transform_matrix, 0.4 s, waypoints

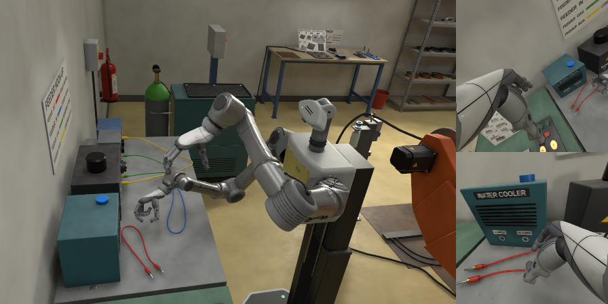R 701 -135 959, 12 63 -77, 99 -13 4, 14, tips 16 29 122, 18 72 124, 7 47 80, -11 44 71. L 579 143 1406, 0 0 -100, -100 0 0, 104, tips 9 10 133, 25 -112 135, 6 -113 135, -11 -113 131. Base. Camera 740 1125 2019, -25 -84 -48, -97 23 9
right matrix: 0.076 0.990 0.118 0.701 0.767 -0.134 0.628 -0.135 0.638 0.042 -0.769 0.959; gripper: 0.014; thumb: 0.016 0.029 0.122; index: 0.018 0.072 0.124; middle: 0.007 0.047 0.080; ring: -0.011 0.044 0.071
left matrix: 0.000 -1.000 -0.002 0.579 -1.000 0.000 0.001 0.143 -0.001 0.002 -1.000 1.406; gripper: 0.104; thumb: 0.009 0.010 0.133; index: 0.025 -0.112 0.135; middle: 0.006 -0.113 0.135; ring: -0.011 -0.113 0.131
base: 0.000 0.000 0.000

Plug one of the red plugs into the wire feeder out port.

right matrix: -0.299 0.930 -0.211 0.712 0.671 0.363 0.647 -0.005 0.679 0.052 -0.733 0.933; index: 0.017 0.072 0.124; ring: -0.011 0.043 0.071
left matrix: 0.000 -1.000 -0.002 0.579 -1.000 0.000 0.000 0.143 0.000 0.002 -1.000 1.406
